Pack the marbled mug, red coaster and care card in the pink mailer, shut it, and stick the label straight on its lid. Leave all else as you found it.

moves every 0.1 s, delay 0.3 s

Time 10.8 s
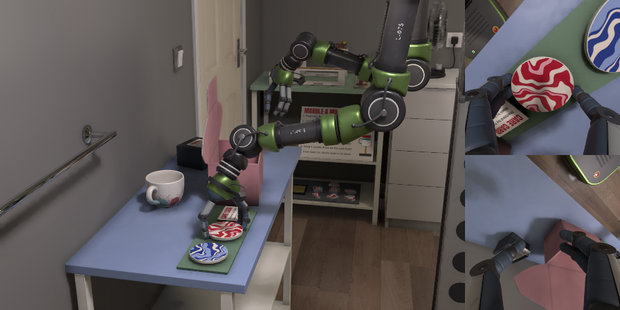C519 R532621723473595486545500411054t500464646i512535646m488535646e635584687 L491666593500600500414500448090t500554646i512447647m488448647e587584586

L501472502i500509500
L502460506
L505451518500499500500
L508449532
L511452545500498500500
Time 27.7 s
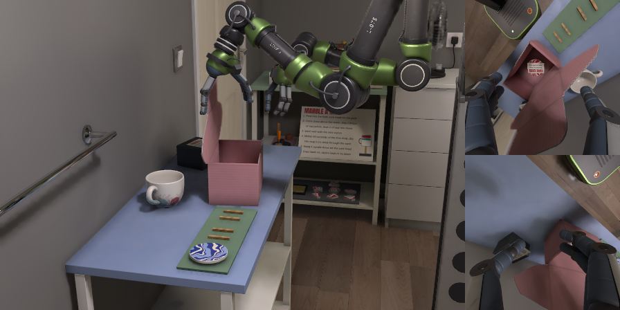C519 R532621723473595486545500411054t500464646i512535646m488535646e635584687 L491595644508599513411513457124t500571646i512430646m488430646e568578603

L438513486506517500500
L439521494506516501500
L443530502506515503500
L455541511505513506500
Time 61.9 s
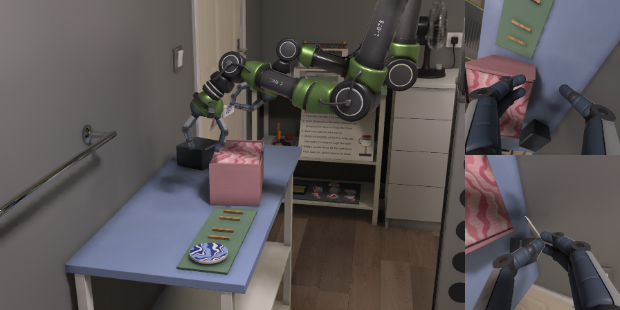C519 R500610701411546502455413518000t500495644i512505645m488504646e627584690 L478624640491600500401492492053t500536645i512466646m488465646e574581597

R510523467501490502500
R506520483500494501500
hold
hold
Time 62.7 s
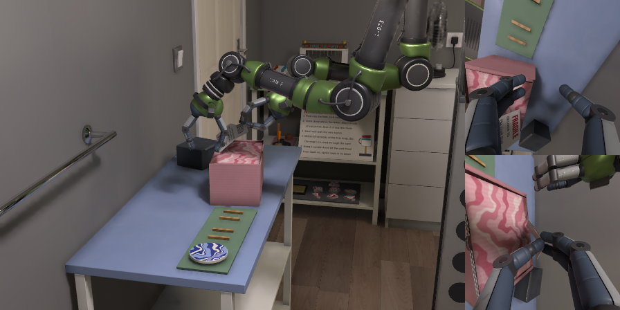C519 R507617673411541477458410504000t500495644i512505645m488504646e636584689 L478624640491600500401492492053t500536645i512466646m488465646e574581597

R501501500488507501500
R502502500483510502500
R502502500481511502500
R502502500480511502500
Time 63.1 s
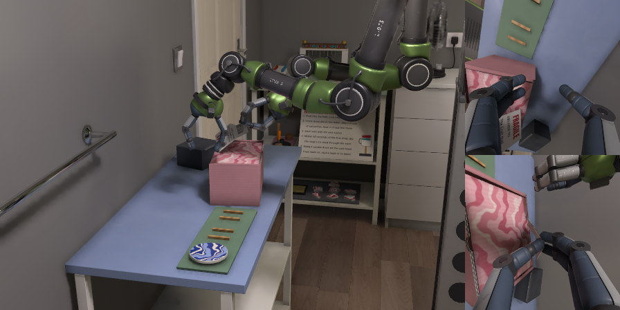C519 R507617672411540477458409505000t500495644i512505645m488504646e636584689 L478624640491600500401492492053t500536645i512466646m488465646e574581597

R502502499480511502500
R502502499481510503500
R502502499482510502500
R502501500487507502500
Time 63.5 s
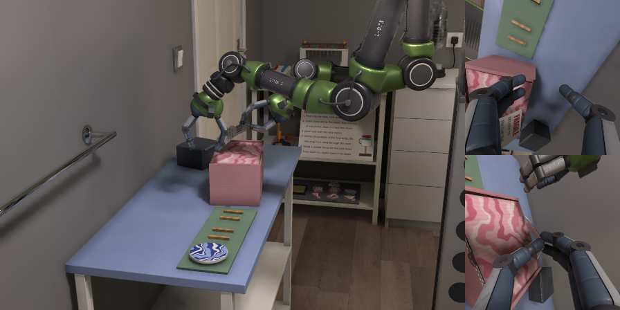C519 R507618673408534481462412529000t500495644i512505645m488504646e639584689 L478624640491600500401492492053t500536645i512466646m488465646e574581597

hold
hold
hold
hold
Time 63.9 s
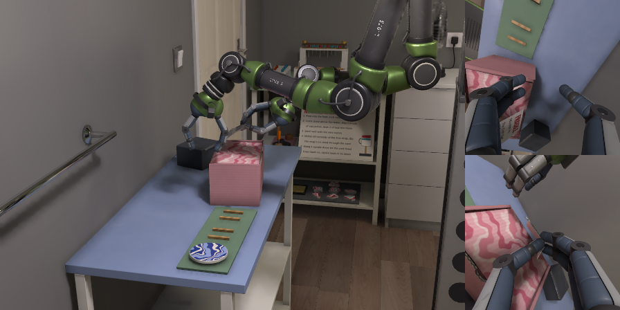C519 R508618672405528485468419549000t500495644i512505645m488504646e642584689 L478624640491600500401492492053t500536645i512466646m488465646e574581597

R503507499500501500500
R506513498499502500500
R508518498
R509517498499501499500
R509516499
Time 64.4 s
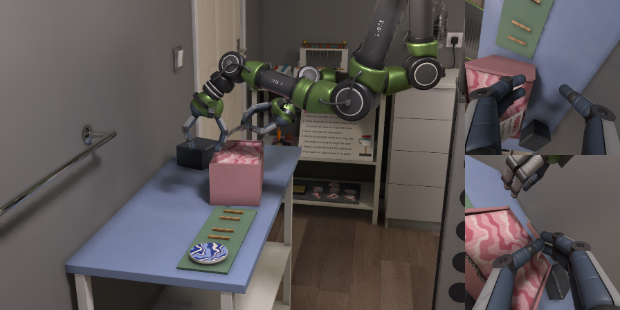C519 R508619673405527486470421553000t500495644i512505645m488504646e642584689 L478624640491600500401492492053t500536645i512466646m488465646e574581597

R509515499499500497500
R509514499499500493500
R508512499499500489500
R506507499499500491500
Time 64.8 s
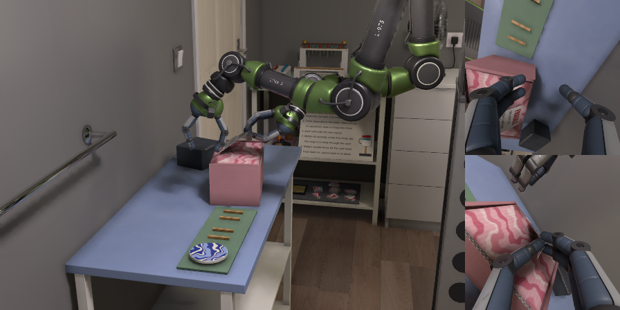C519 R510624672405527487470421554000t500495644i512505645m488504646e644584689 L478624640491600500401492492053t500536645i512466646m488465646e574581597

R503503500
R502501500500500498500
hold
hold
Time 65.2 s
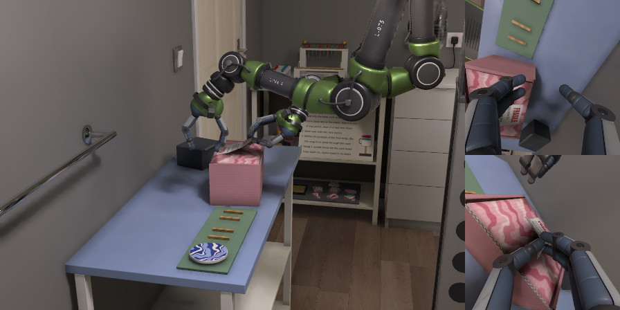C519 R513629672408536487463425555000t500495644i512505645m488504646e644584689 L478624640491600500401492492053t500536645i512466646m488465646e574581597

hold
R500500499500500496500 L502506506
R500501499499500491500 L502513512
R500501500499500488500 L502518517
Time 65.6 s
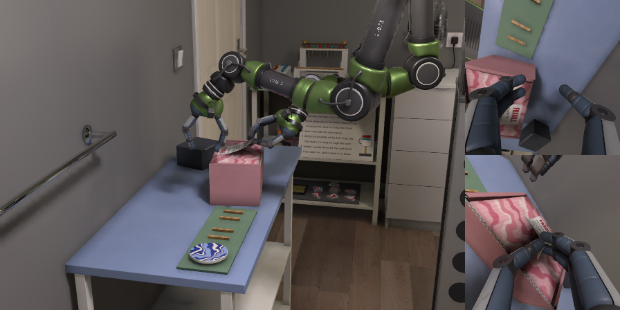C519 R513630672408538487461426555000t500495644i512505645m488504646e643584689 L478624640491600500401492492053t500536645i512466646m488465646e574581597

R501502500499500487500 L501520519500501500500
R501501500499500487500 L501519517
R500501500499500487500 L502518513
R500501500499500486500t500504499m500494497 L502515508
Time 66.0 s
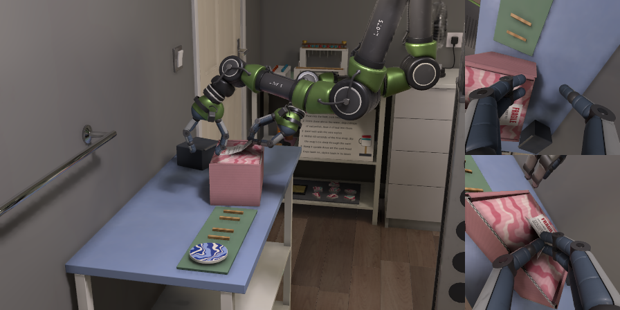C519 R513631672412546486455431556000t500495644i512505645m488504646e641584689 L478628644492600500401492492053t500536645i512466646m488465646e573581598

R499502500499500487500t500504498i500495497m500493496 L501512504
R500502500499500490500 L501508501
Ri500495498m500492496
Ri500496499 Li500499501m500500501
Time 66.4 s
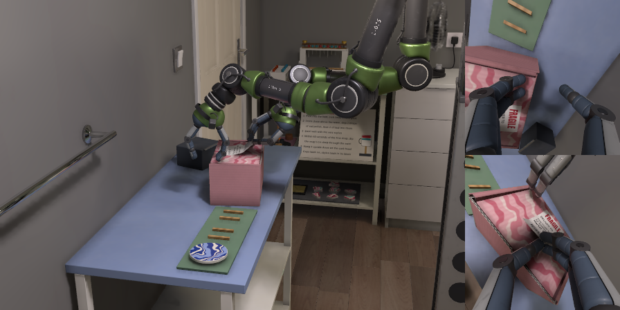C519 R513631672419557485446438557000t500496643i512504645m488505646e635584689 L479634648492600500401492493053t500536645i512466646m488465646e572580600

Lm500499501
hold
Lm500499501
R501501500500500503500
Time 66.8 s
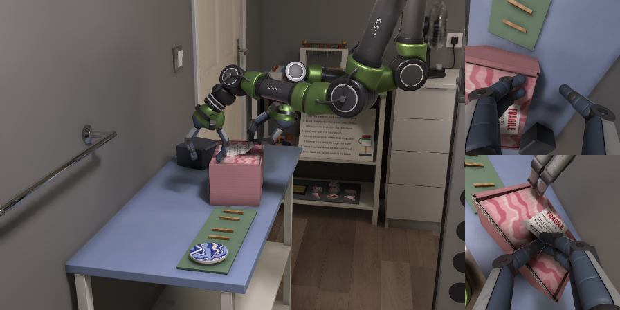C519 R513631672424563485441443557000t500495643i512503645m488505646e631584689 L479635649492600500401492493053t500536645i512466646m488466646e572580601

R501500500501500509500
R502499500501500514500 Li500498501
R502498500502500517500
R502497500502500518500 L501504500i500498502m500499502
R501497500502500518500t500503499i500497499m500495498
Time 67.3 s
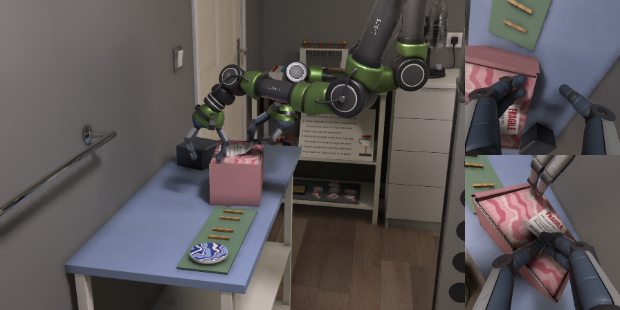C519 R513631672422561485443441557000t500495643i512503645m488505646e633584689 L479635649492600500401492493053t500536645i512466646m488465646e571580601

R501497500501500515500
Lm500499501
Rt500504499
R500500500
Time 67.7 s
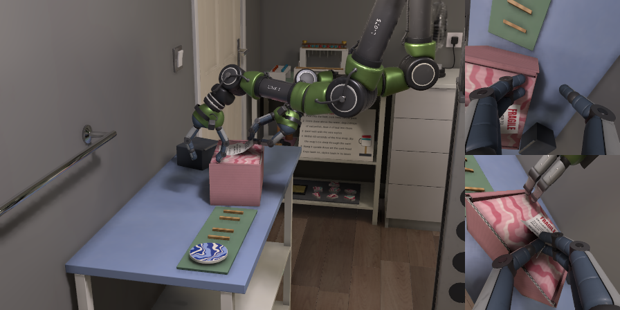C519 R513630672412545486456430556000t500495644i512504645m488504645e640584689 L479635649492600500401492493054t500536645i512465647m488465647e571580601

hold
Li500498500m500499500
Rt500505498i500496498
hold
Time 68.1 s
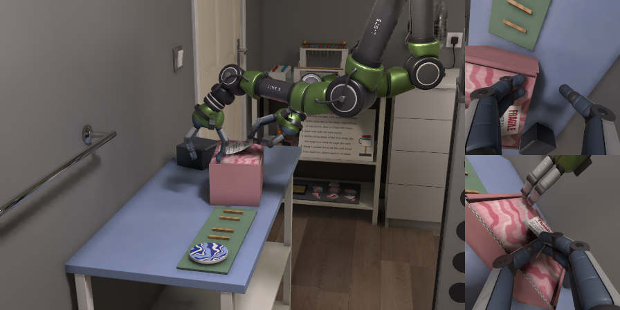C519 R513629672408538487461426555000t500495644i512504645m488504645e643584689 L478634649492600500401492493054t500536645i512465647m488465647e571580601

Rm500494497
R500499501
hold
hold
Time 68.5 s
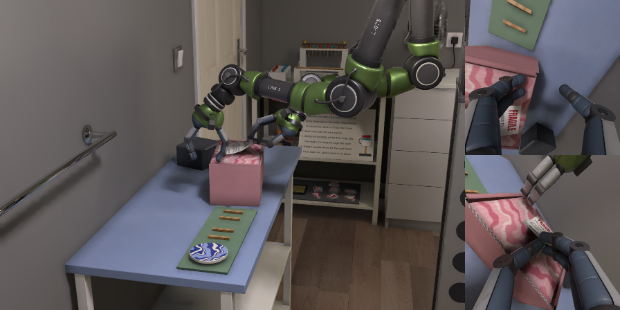C519 R513630672408538487461426555000t500495644i512504645m488504646e643584689 L478635649492600500401492493054t500536645i512465647m488465647e571580601

hold
R501500500498502501500 L502497500
R501501500496503502500 L502490501
R501501500494504502500 L502484508
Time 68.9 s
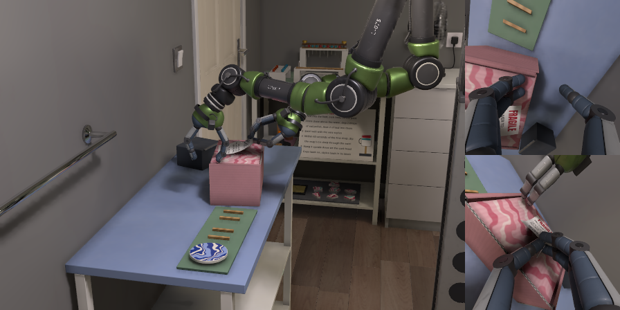C519 R513629672408538487461426555000t500495644i512504645m488504645e643584689 L478635649492600500401492493054t500536645i512465646m488465647e571580601

R502500500494505502500 L503483516i500501500m500501500
R502499499494505502500 L504488526
R502500499494505502500 L506494532
L506498536
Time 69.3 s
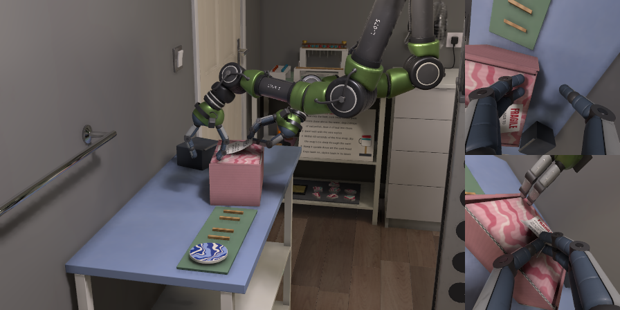C519 R513630672408536488463427558000t500495644i512504645m488504645e644584689 L479633649492600500401492493055t500536645i512464647m488464647e572580601

L505500537
L505502534
L505503530
L504502520
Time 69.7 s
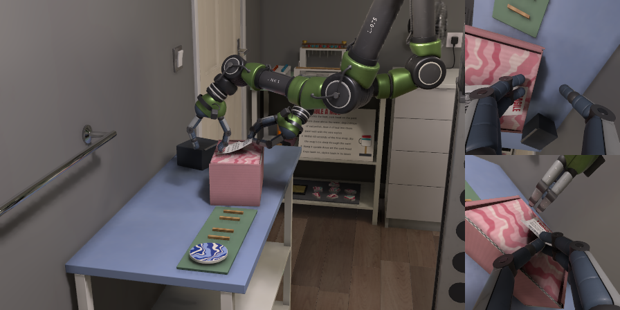C519 R513630672406533491469431566000t500495644i512504645m488504645e645583689 L480630659491600500401491493054t500536645i512465647m488465647e569578606

hold
hold
hold
hold
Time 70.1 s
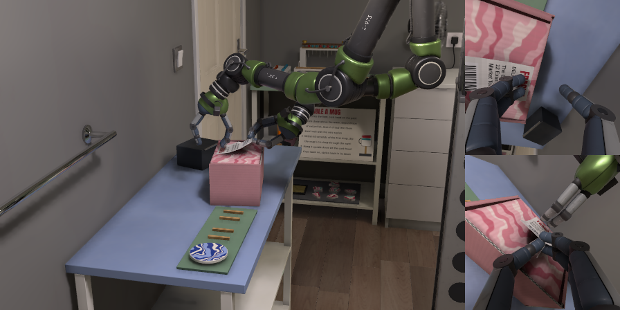C519 R513630672406533491469431566000t500495644i512504645m488504645e645583689 L482631670492600500401492493054t500536645i512465647m488465647e567576612

hold
hold
R501499498
Rt500505497i500495497m500495498
hold
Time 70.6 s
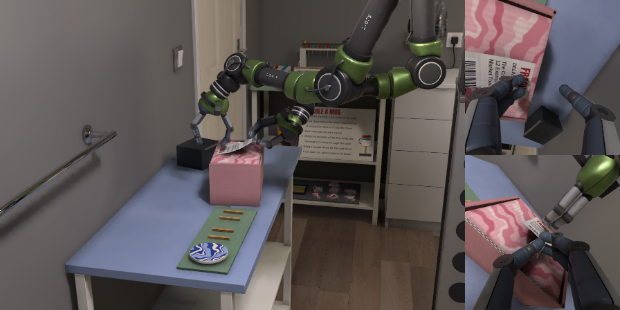C519 R513630672406533491469431566000t500495644i512504645m488504645e645583689 L482631671492600500401492493054t500536645i512465647m488465647e567576612

hold
hold
L499506500
L498511500
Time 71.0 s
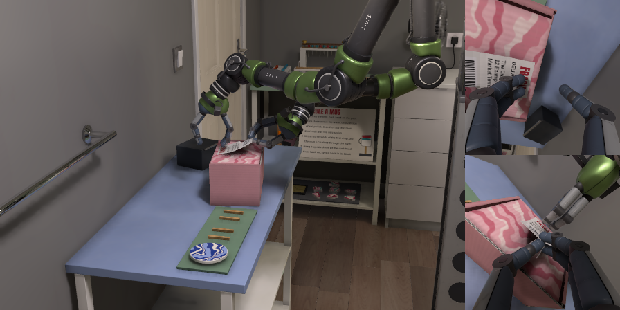C519 R513630672406533491469431566000t500495644i512503645m488504646e645583689 L482631671492600500401492493054t500536645i512465647m488465647e567576612

L498514499
L499512499
hold
hold
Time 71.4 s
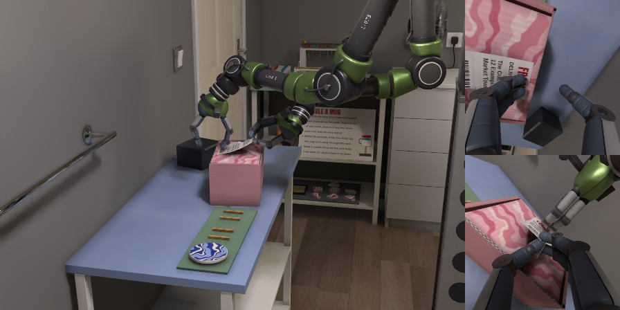C519 R513630672406533491469431566000t500495644i512503645m488504646e645583689 L481632671492600500401492493054t500536645i512465647m488465647e566575612

hold
R498497504500500498500t500504498i500497498m500497498
R496494508500500496500t500501500i500499500m500499500
R495493509499500494500t500499500i500501500m500501500
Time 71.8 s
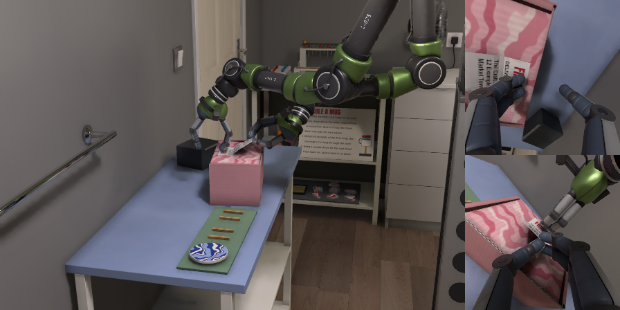C519 R513630672406533491469431566000t500495644i512504645m488504645e645583689 L481634671492600500401492493054t500536645i512465646m488465647e565575613

R496494508499500492500t500498500i500502500m500502500
R496496506499500491500t500497500i500504500m500503500 Lm500499500
R496497506499500490500t500496500i500505500m500504500
R496498505499500490500t500485501i500514502m500514501
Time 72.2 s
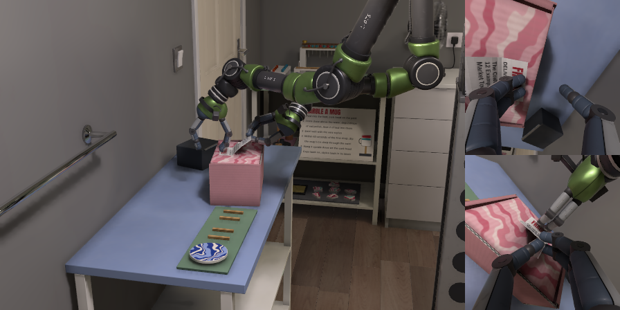C519 R512628674408538490466433566000t500493644i512504645m488505646e643584689 L481635671492600501401492493053t500536645i512465646m488466646e565575613

R496499505499500489500t500478501i500521502m500520501 Lm500498500
R496500505500500488500t500469500i500523502m500525501
R496501505500500488500t500468497i500520500m500521500
R497503503499500487500t500474497 Li500498501
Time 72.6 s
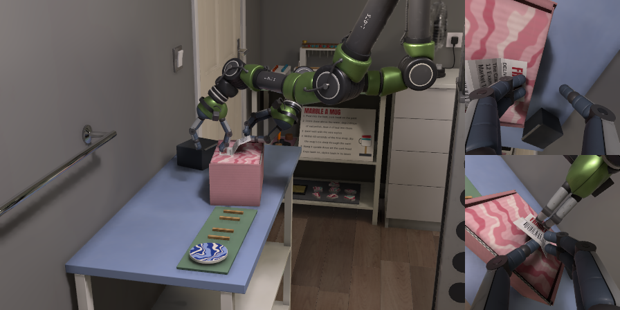C519 R511628676413548490459439567013t500484645i512514646m488514646e639584689 L481635671492600500401492493053t500536645i512466646m488466646e565575613

R498505501499500488500 Lm500499501
R501506500499500491500t500493499i500503500 Li500497501
R503504500t500500501
R506503500t500505501 Li500497501m500500501
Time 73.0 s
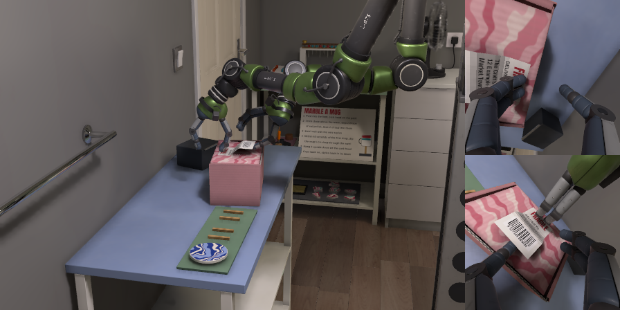C519 R509629678420560489450446568070t500449643i512536647m488537647e632585689 L481635671492600500401492493053t500536645i512466646m488464646e565575613

R507502500t500507502
R509501500t500509502 Li500497501
R511500499t500509502
R515499499t500508501
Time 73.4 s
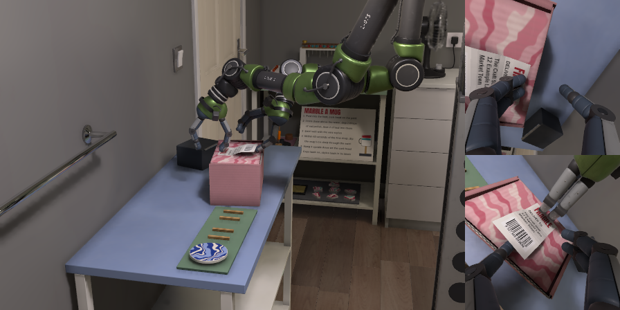C519 R510630678424564489447450568073t500448643i512538647m488538647e629585689 L480634671492600501401492493054t500536645i512466646m488465647e565575613

R518499498t500506501
R520497498t500504500
R521494501
R520490513 Li500500501
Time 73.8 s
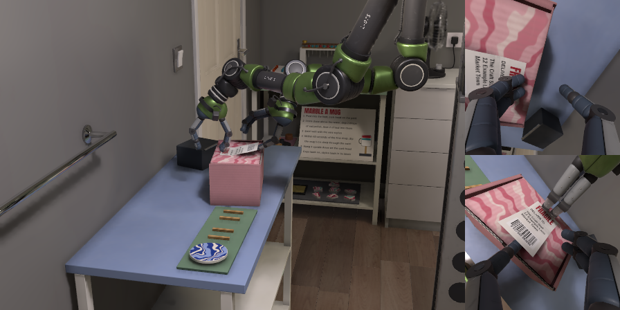C519 R514631678424564489447449568061t500459646i512538647m488538647e633584689 L481634671492600500401492493055t500536645i512463647m488465647e565575613

R519486528
R518484540 Li500501500
R517482546t500499500 Lm500500499
R517482548
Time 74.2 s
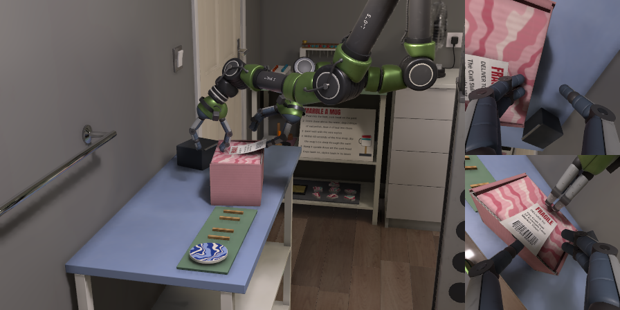C519 R521628680424564489447449568059t500462645i512538647m488538647e639584688 L481634671492600501401492493054t500536645i512464647m488465647e565575613

R516483546
R512488532t500499500
Rt500499500 Li500501501
R502498504t500499500
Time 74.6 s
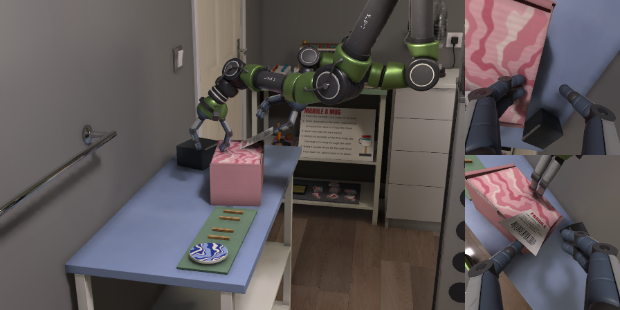C519 R527623695424564488447449568059t500461645i512538647m488538647e641584686 L481635671492600500401492493054t500536645i512464646m488465646e565575613

Rt500499500 Li500502501m500500501
hold
hold
R501502489501504503500 L501499498
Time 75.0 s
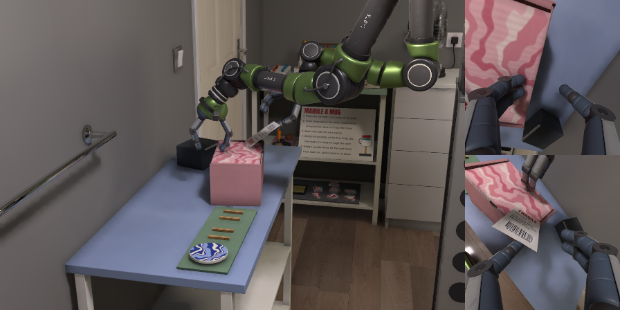C519 R529620701424564488447449568060t500460645i512538647m488538647e641584684 L481635671492600500401492493054t500536645i512464646m488465646e565575613

R503504478502508507500 L502495498
R505506469502511509500 L504491498
R506505467503511510500 L506488498
R504505467503511510500 L509488498
R499505468503511510500 L509489499i500499499
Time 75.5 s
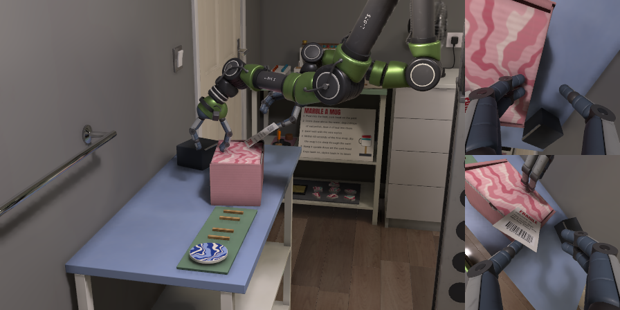C519 R529621700423563491449448569061t500460645i512538647m488538647e644583684 L481634671492600500401492493054t500536645i512464647m488465647e566575613

R491505471502510510500
R484506475501509508500 L503496500
R479505478501507507500
R476504481501506505500
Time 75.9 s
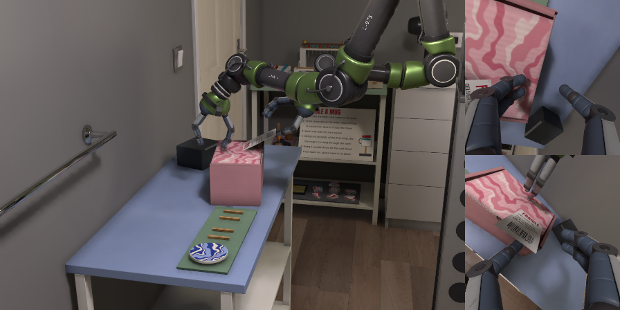C519 R530623688415553505467440573061t500460645i512538647m488538647e656581685 L483631670491600500401491493053t500536645i512466647m488465647e567576611

R476503484501504504500
R477502488501503503500
R481502492
R484502496500501501500
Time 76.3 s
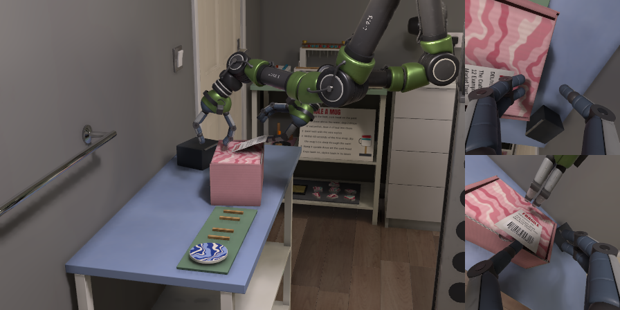C519 R523625681412545515479436574061t500460645i512538647m488538647e654581691 L483630671491600500401492493054t500536645i512465646m488465647e568576611

R490502498
hold
hold
hold
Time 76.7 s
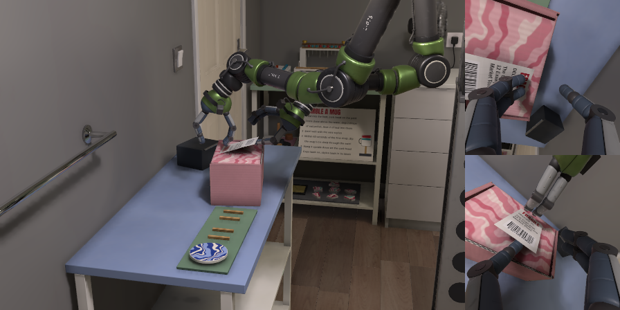C519 R516626678411543518483435574061t500460645i512538647m488538647e648583691 L484630670491600500401492493054t500536645i512465646m488465647e568576611

R501499499500496501500
R500499499501492501500
R500500500501489500500
R499499500501488500500
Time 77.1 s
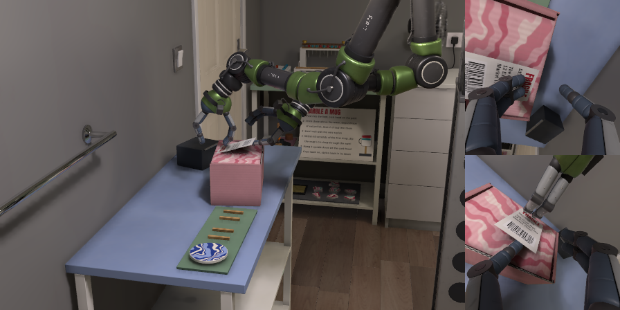C519 R514626678411543518484436575061t500460645i512538647m488538647e646583691 L484630670492600500401492493054t500536645i512465646m488465647e568576611

Rt500501500
hold
hold
hold
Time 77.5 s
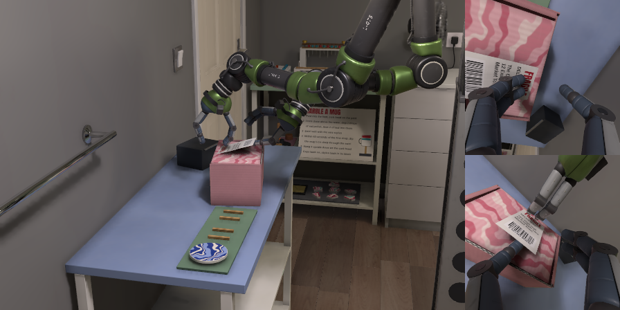C519 R514626678410542510477435572061t500460645i512538647m488538647e646583690 L484630670492600500401492493054t500536645i512465646m488465647e568576611

R502503500500499501500 L501502500500499500500
R503506501500498502500 L500505501
R504508501 L500507501
R503507501500499503500 L499508500
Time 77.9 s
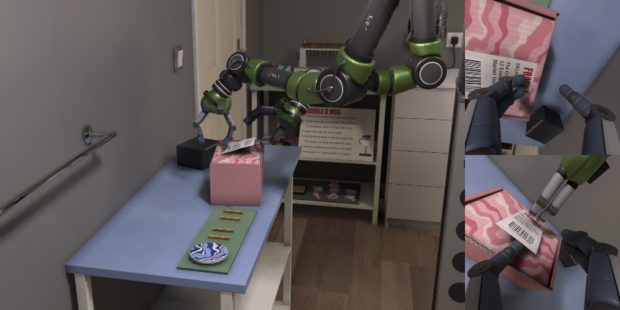C519 R514626678410542505473435571060t500461645i512538647m488538647e646583690 L484630670492600500401492493054t500536645i512465646m488465647e568576611

R503505500t500499500 L500508500
L500508499
R500500499500500499500 L501507499
R499499499500500496500 L502507499
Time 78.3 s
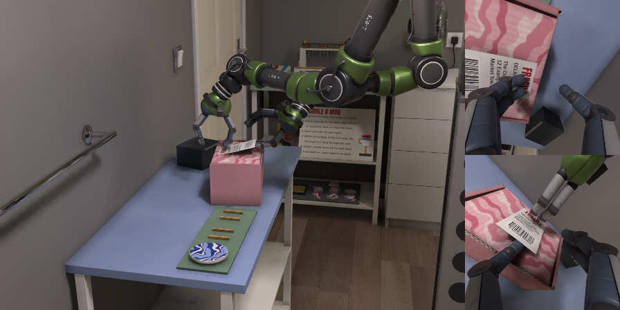C519 R514628678409540504474434571060t500461645i512538647m488538647e646583689 L483632671492600500401492492054t500536645i512465646m488465647e567576612

R498499500500500494500 L505505499
R498499500500500494500t500501500 L509504499
R496500500499500492500 L513504498m500499500
R496500500499500490500 L517503498i500499501
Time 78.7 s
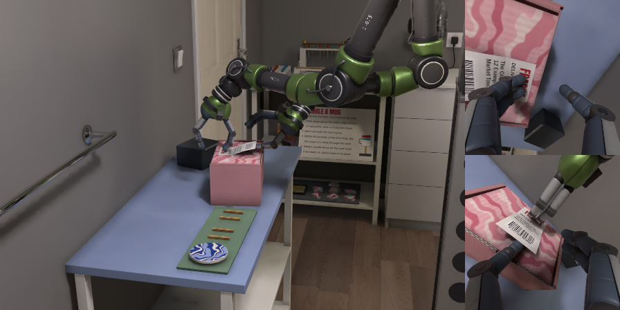C519 R514629678409541503473434570061t500460645i512538647m488538647e646583689 L483634671492600500401492492054t500536645i512465646m488465647e567576612

R496500500499500489500 L520503497m500496500
R497499500499500489500 L521503497m500495501
R498499500500500490500 L520503497i500496501m500495501
R498499500500500492500 L517503498i500494501m500495501
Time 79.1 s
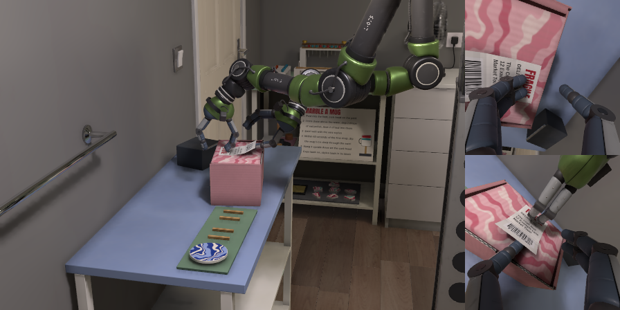C519 R513629678413549503467438571060t500461645i512538647m488538647e642584689 L486635671492600500401492492051t500536645i512467646m488469646e569577611

L513503498
Li500493501
Li500493501m500495501
R501499499 Li500493502
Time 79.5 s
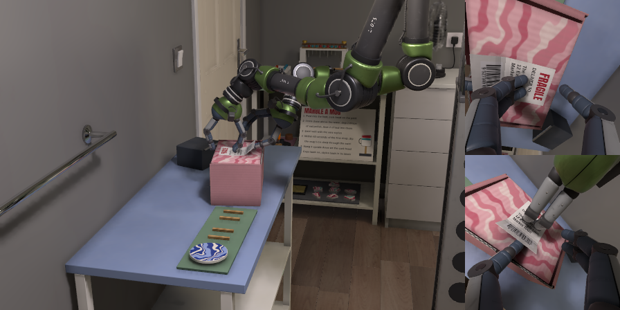C519 R512629678418558502461442571060t500461645i512538647m488538647e637584689 L491635670492600500401492492051t500536645i512469646m488467646e573579608

Lm500494502
hold
R502500499500500498500 Lm500495501
R502501500500500496500 Li500494501
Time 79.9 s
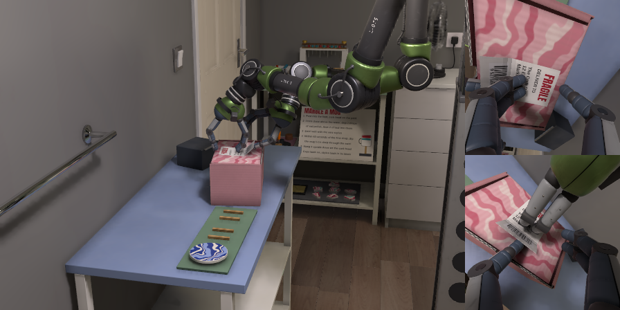C519 R512629678420560502459443572060t500461645i512538647m488538647e636584689 L493635670492600500401492492053t500536645i512466646m488466646e574579608

R504502499499500494500
R507502499499500493500
R511501499499500494500
R515500499
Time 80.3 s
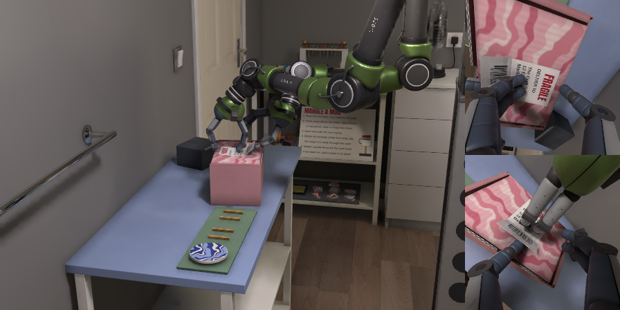C519 R512630678421562502458444571060t500461645i512538647m488538647e635584689 L493635670492600500401492492054t500536645i512465647m488465647e574579608

R520498500
R525494503 Lm500496500
R526488514
R524484530 Lm500497500
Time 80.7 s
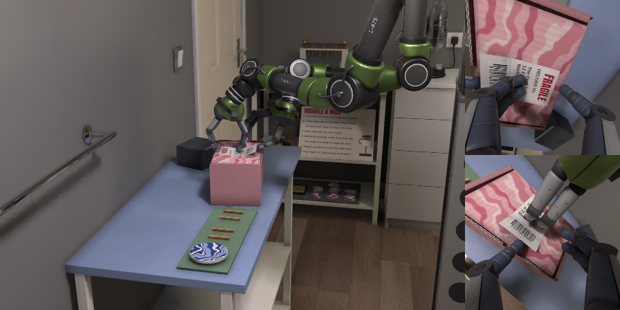C519 R515630678426567502455448572060t500461645i512538647m488538647e635584689 L493635670492600500401492492054t500536645i512465647m488464647e574579608

R522481544
R520480551
R520479553 Lm500499500
R520479553
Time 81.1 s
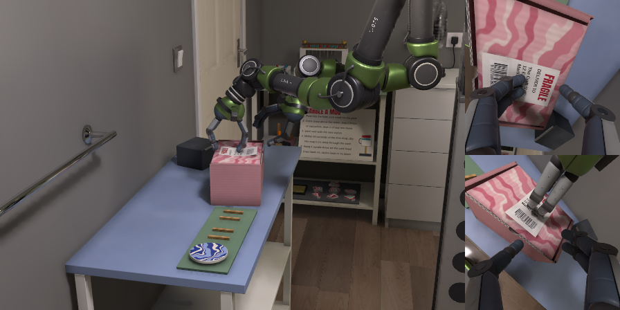C519 R524627682426567501454448572060t500461645i512538647m488538647e643584688 L493635670492600500401492492055t500536645i512465647m488463647e574579608

R517482544 Lm500500501
R511489527 Li500494500
Lm500501500
hold
